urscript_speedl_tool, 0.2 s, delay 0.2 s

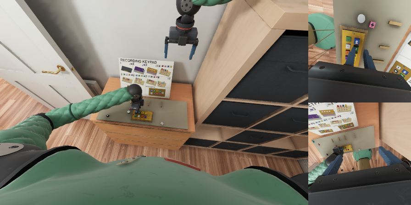R 118 343 495, 0 100 0, 100 0 -10, 110. L -114 728 415, 0 100 0, 18 0 98, 24. Camera 804, 0 84 54, 100 0 0

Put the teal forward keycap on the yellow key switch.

speedl(in_tool([0.001, -0.002, 0.000, 0.00, 0.00, 0.00]), a=5) # right
rq_move(0) # right
speedl(in_tool([0.235, 0.066, 0.000, 0.00, -0.01, 0.32]), a=5) # left
rq_move(199) # left
